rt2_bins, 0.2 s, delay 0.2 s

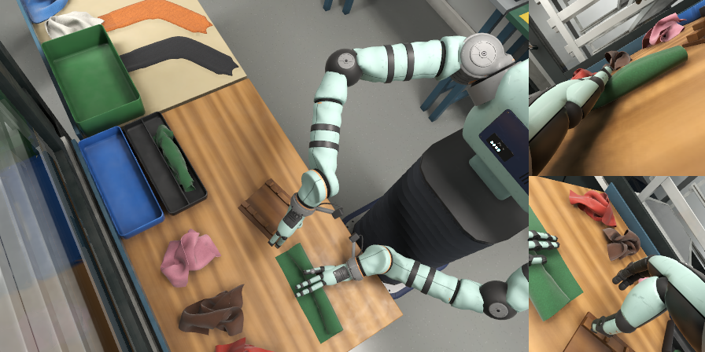R 586 -141 902, 0 0 -100, 97 26 0, 55, tips 12 6 105, 18 73 106, 4 73 105. L 549 -20 769, 44 -30 -85, -90 -10 -43, 25, tips 47 -87 62, 22 -121 81, 3 -128 87. Base. Camera 854 40 1938, -27 -31 -91, -86 49 8

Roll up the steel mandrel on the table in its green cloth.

0 128 128 128 128 128 128 81 128 128 128 128 128 128 128 128 128 128 128 133 129 127 128 176 128 128 128 128 128 128 128 128 128 128 128 128
